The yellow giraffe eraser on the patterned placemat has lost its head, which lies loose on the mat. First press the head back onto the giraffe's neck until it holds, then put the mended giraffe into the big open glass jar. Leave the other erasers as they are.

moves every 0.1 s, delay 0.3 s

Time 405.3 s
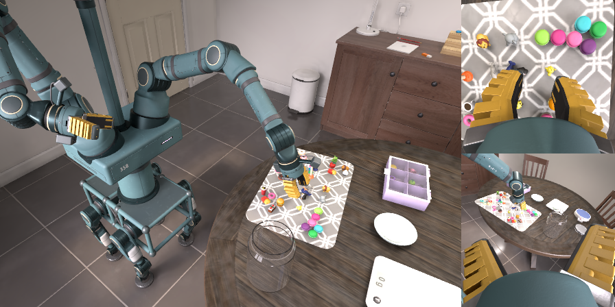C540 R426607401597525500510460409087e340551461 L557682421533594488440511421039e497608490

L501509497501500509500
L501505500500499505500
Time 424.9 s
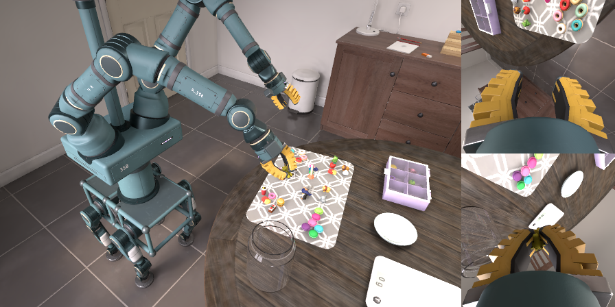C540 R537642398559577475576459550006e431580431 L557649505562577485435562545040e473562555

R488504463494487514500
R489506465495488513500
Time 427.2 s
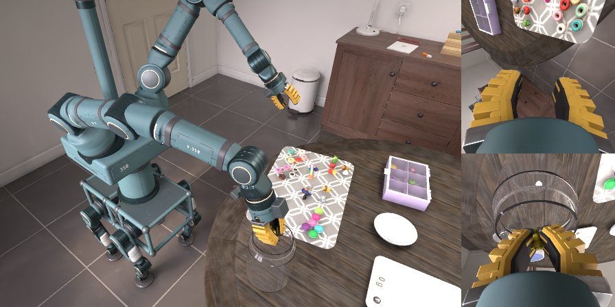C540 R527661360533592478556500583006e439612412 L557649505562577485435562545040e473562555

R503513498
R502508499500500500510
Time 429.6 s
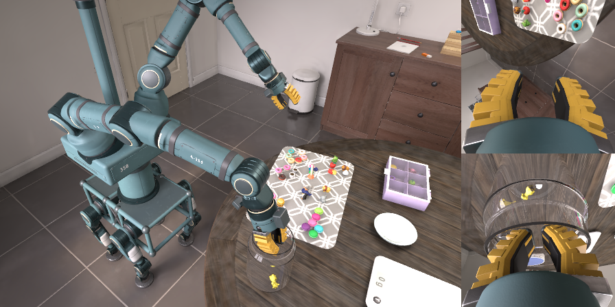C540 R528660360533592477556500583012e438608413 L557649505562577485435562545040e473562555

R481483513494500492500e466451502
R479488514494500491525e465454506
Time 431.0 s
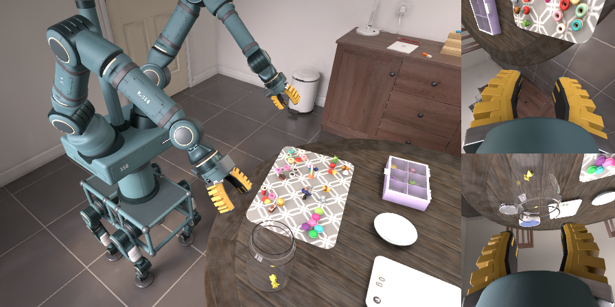C540 R504642375559571461556500583054e411565428 L557649505562577485435561545040e473562555

R500500500
hold
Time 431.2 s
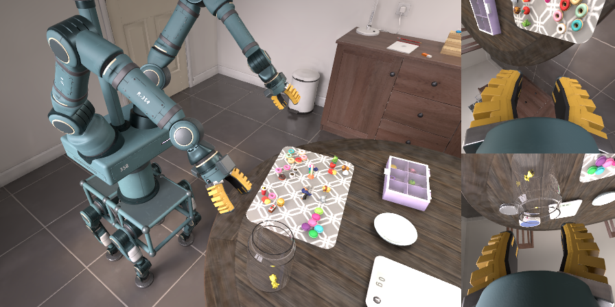C540 R504642375559571461556500583054e411565428 L557649505562577485435562545040e473562555

hold
hold
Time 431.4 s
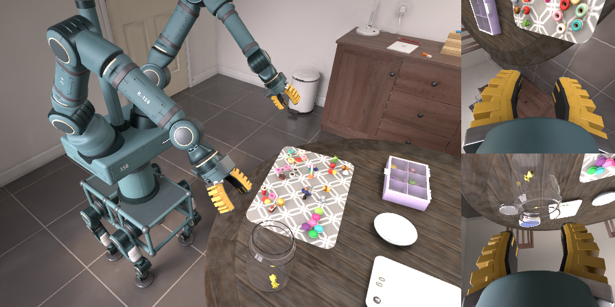C540 R504642375559571461556500583054e411565428 L557649505562577485435562545040e473562555

hold
hold
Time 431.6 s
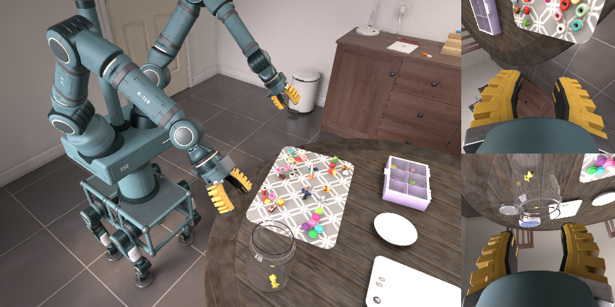C540 R504642375559571461556500583054e411565428 L557649505562577485435562545040e473562555

hold
hold
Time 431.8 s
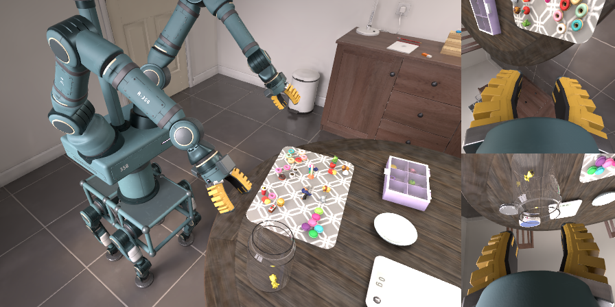C540 R505642375559571461556500583054e411565428 L557649505562577485435562545040e473562555

done
